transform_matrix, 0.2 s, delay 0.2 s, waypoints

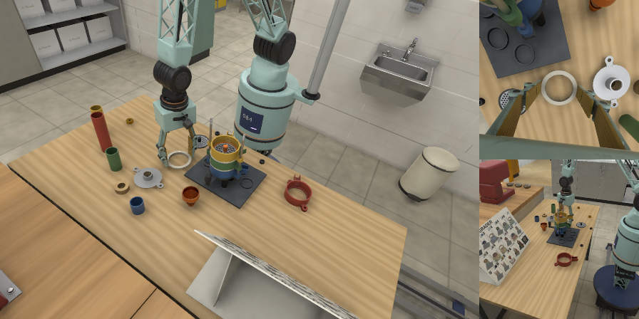R 581 -68 29, -1 0 -100, 92 -39 -1, 95. Base. Camera 1131 468 774, -64 -32 -70, -54 84 11
matrix: 0.387 0.922 -0.007 0.581 0.922 -0.387 0.004 -0.068 0.001 -0.007 -1.000 0.029; gripper: 0.095
base: 0.000 0.000 0.000

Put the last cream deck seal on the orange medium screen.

matrix: 0.389 0.921 -0.005 0.581 0.921 -0.389 0.006 -0.068 0.004 -0.007 -1.000 0.039; gripper: 0.086
